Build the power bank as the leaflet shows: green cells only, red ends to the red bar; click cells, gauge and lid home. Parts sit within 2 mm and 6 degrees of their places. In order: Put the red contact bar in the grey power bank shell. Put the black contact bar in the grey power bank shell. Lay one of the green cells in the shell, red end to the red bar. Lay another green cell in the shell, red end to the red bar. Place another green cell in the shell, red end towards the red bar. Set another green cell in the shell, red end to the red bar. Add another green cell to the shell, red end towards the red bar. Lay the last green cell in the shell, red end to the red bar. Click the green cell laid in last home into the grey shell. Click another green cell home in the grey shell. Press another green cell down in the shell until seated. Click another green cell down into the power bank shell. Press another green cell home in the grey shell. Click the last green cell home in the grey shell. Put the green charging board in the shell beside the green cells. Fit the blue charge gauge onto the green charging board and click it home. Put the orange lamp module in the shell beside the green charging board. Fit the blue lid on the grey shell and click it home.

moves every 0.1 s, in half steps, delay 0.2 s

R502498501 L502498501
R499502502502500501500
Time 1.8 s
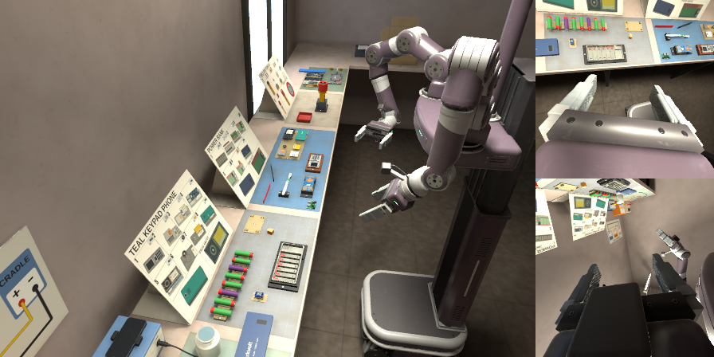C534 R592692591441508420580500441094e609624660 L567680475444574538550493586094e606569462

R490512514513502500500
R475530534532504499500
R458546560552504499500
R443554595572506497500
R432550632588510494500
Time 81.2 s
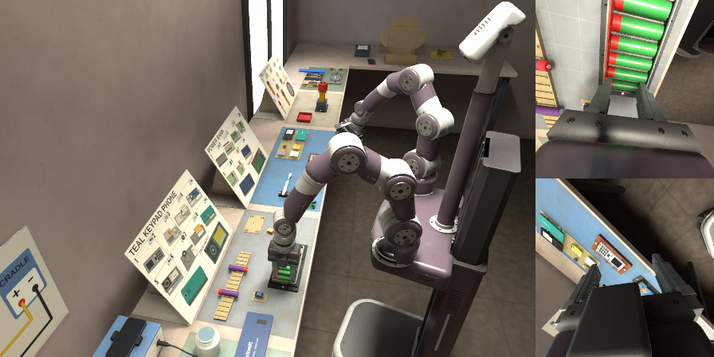C534 R576719634477592532555539426094e618619571 L505744469499600500597501477044e544630468

L503482499
L500456506501504503500
L495438524501510511506
L488444559501522523500
L479454594503536537500
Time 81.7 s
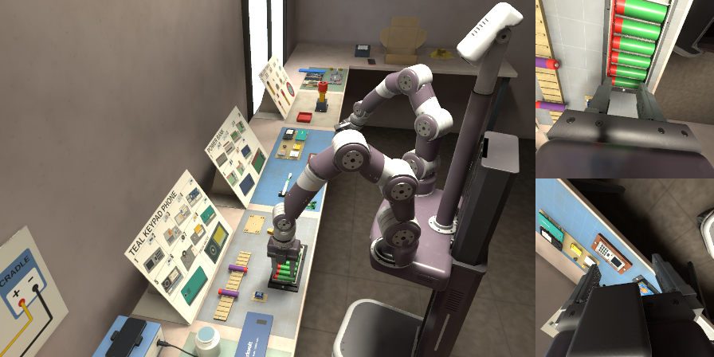C534 R575719633478592532555539426094e618620571 L504739470498600501597502476045e547628469

L481466616505544537500
L491474623506548533500
L508484622505550525500
L524490625504550516500
L535494624501550509500
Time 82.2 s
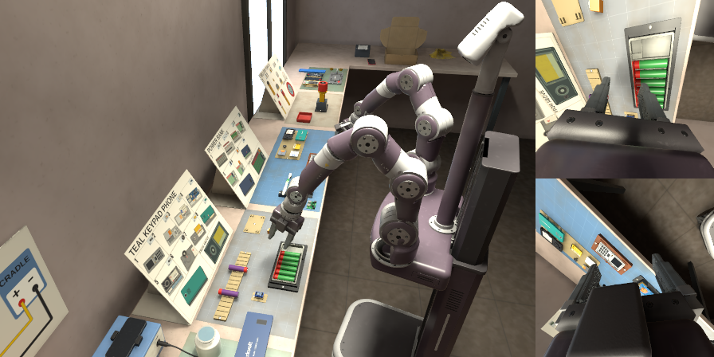C534 R576719633478592532555539426094e618620571 L501729497471595509578529445051e560622476

L542498622500552506500
L549500620501554504500
L553500619501554504500
L554500615499554504500
L557504614495554503500
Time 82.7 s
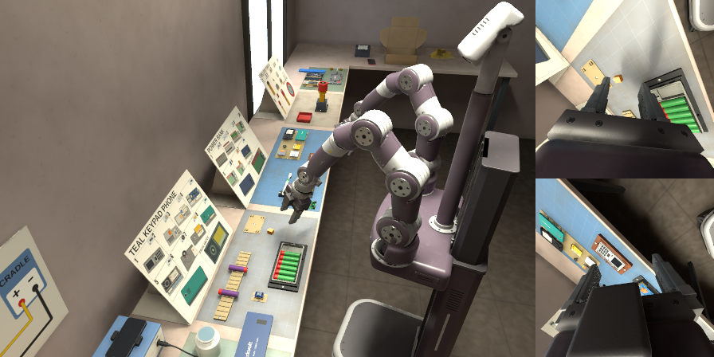C534 R576719633478592532555539426094e618620571 L512728532472593523538533413051e564623488

L557516614487556496500
L552528610478554489500
L545538604470552482500
L538542593465548479500
L529538570468536482500
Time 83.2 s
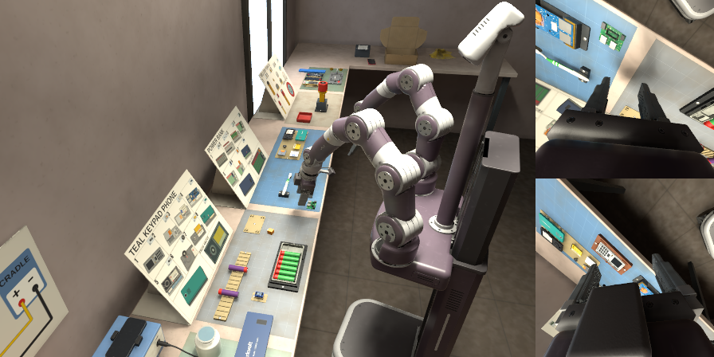C534 R576719633478592533555539426094e618620571 L524732558485597520497520402051e563628502

L521530548478526485500
L512514523488514492500
L505504506
hold
hold
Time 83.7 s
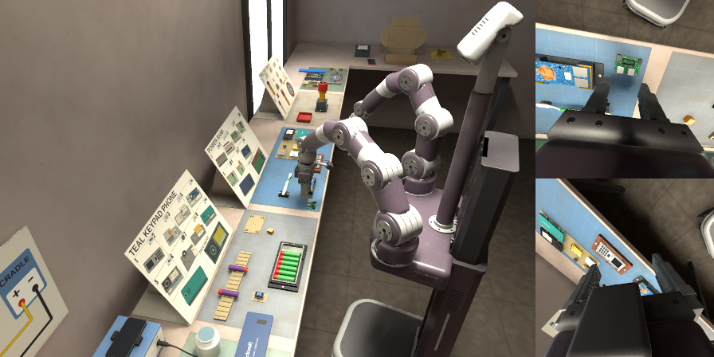C534 R576719633478592532555539426094e618620571 L530740573500600499474499403051e558644523

hold
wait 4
L513518491
L524538489503502499500
L521544492
L512540495
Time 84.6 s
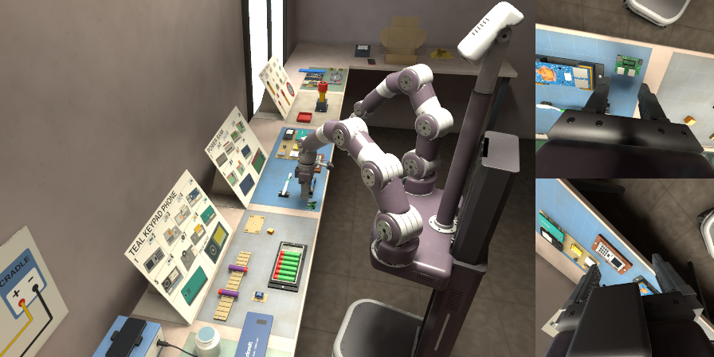C534 R576719633478592532555539426094e618620571 L531742572500600499474499403051e558644523

L505526497
hold
hold
hold
hold
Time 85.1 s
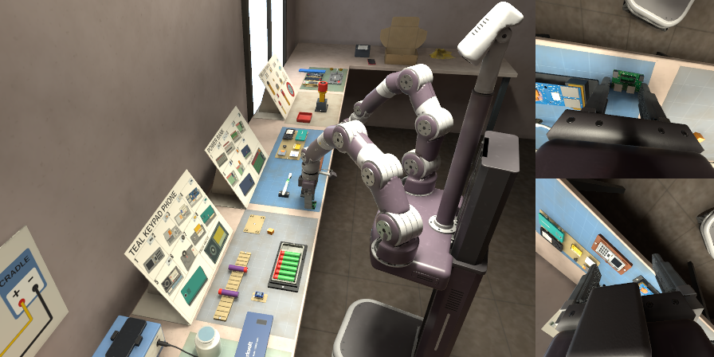C534 R576719633478592532555539426094e618620571 L534750571501600500473501404051e558648524

L501498498500500500460
L501498498500500500460
L501498496500500500464
hold
L501494498
L501470498
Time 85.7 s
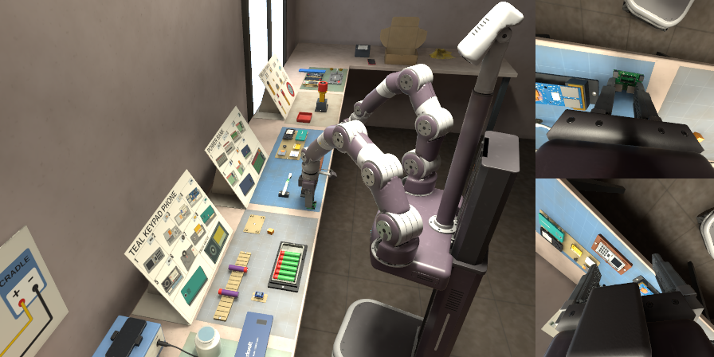C534 R576719633478592532555539426094e618620571 L534750571501600500473500404034e558648524

L499442496501502503500
L495422482508512507500
L488416463517524512500
L478430437525542522500
L469450417528556532500
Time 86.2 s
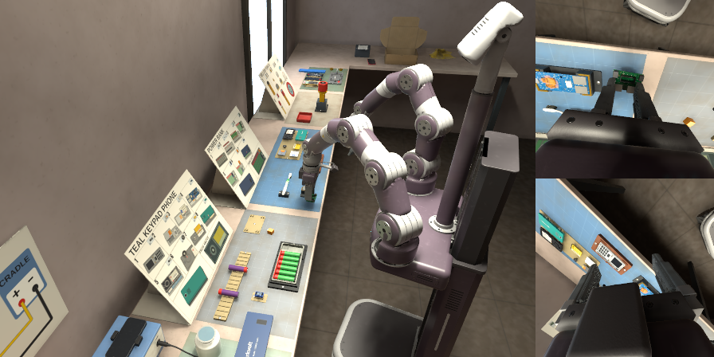C534 R576719634478592532555539426094e618620571 L532735568496600507465506407034e562636515

L464462401519566539500
L458472391506572542500
L456488386487574534500
L455504381473574527500
L464522378462572513500
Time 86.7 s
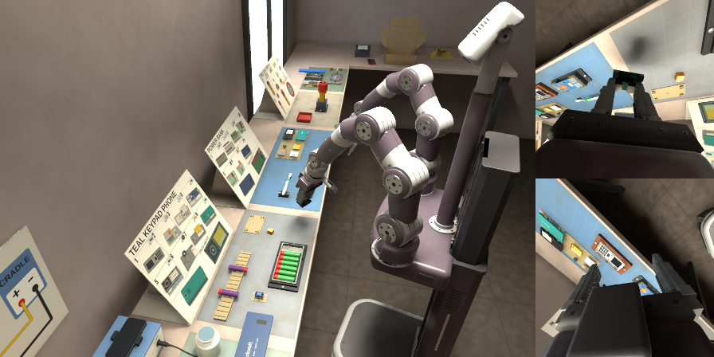C534 R576719633478592532555539426094e618620571 L522726542477593528417496445034e568622491

L477538380458568500500
L486550383460564488500
L494556389465560479500
L497546413474546477500
L500532439483532482500
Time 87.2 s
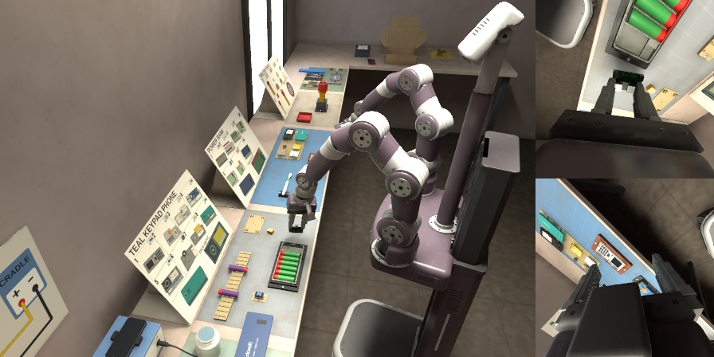C534 R576719633478592532555539426094e618620571 L516736512491599508401491507034e559625486

L502518467490518491500
L502506488497506497500
hold
hold
hold
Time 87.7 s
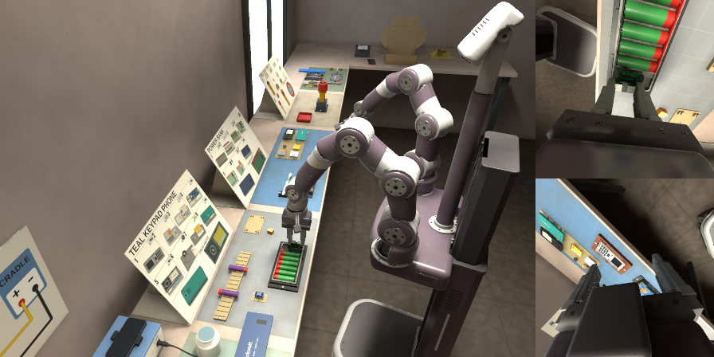C534 R576719633478592532555539426094e618620571 L516741504500600500403500522034e553628485

hold
L500502500507500498500
L499506502516500496500
L497506501518500497500
L497504501515500498500
L499508502513500498500
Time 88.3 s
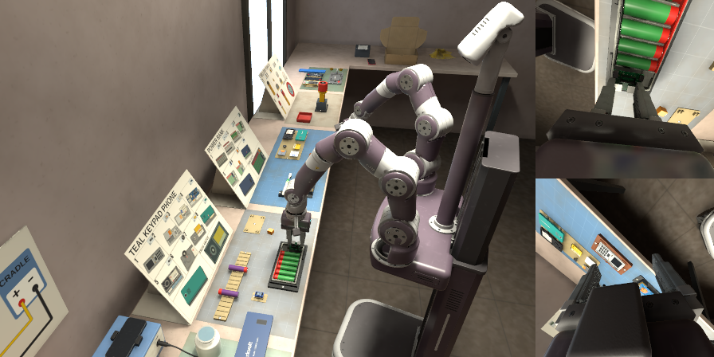C534 R576719633478592532555539426094e618620571 L516742504502600507403500522034e552628484

L503512499511500497500
L504510495
L505502491
L506500494494500498500
L505504497490500497500
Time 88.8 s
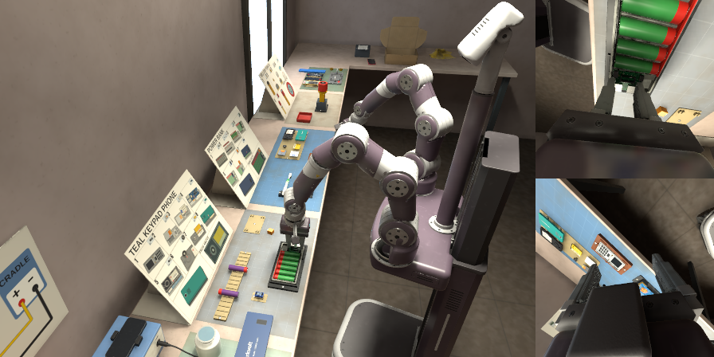C534 R576719633478592532555539426094e618620571 L516745504504599516403500522034e550630482

L503506499488500498500
L501506498488500498500
hold
L501500498
hold
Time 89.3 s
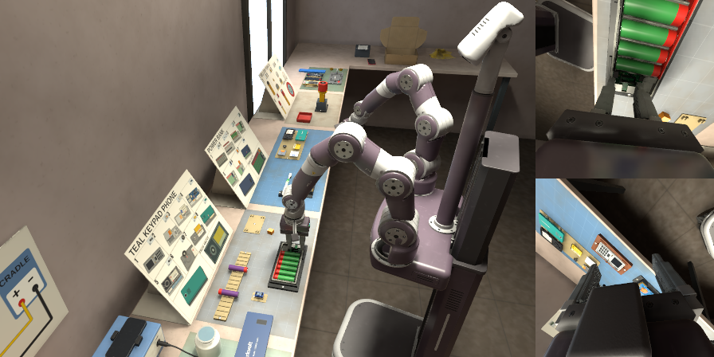C534 R576719633478592532555539426094e618620571 L516746504506600507403504522034e548631485

hold
L501500498500500500510
L501500498500500500507
hold
hold
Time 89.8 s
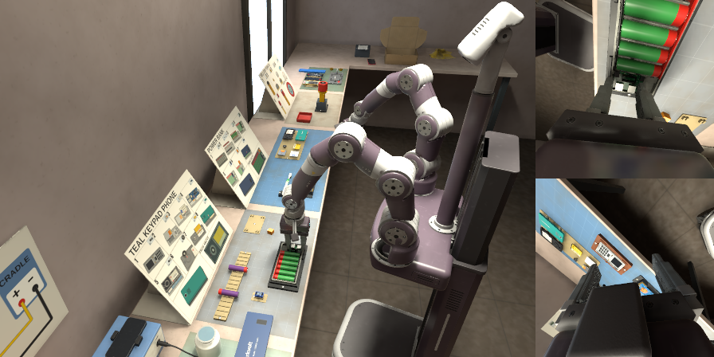C534 R576719633478592532555539426094e618620571 L516746504506600507403504523041e548631485

L501496498
L494478492501500503500
L483458480502498507500
L460456454503498518500
L440468431502500526503
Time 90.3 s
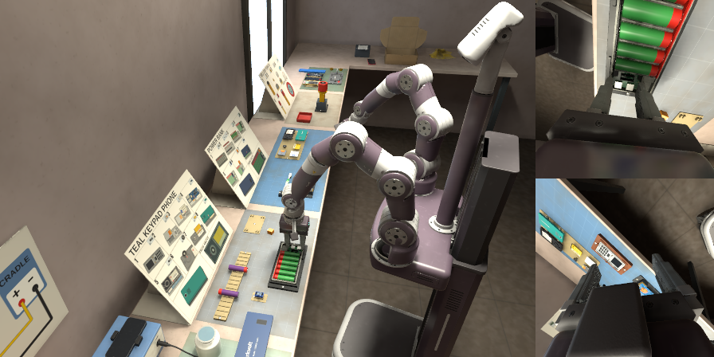C534 R575719633478592532555539426094e618620571 L514741502503600508402501522041e551628482

L428478415501500525500
L425486405495498522500
L430494401490498512500
L439500399487500500500
L449504402488500490500
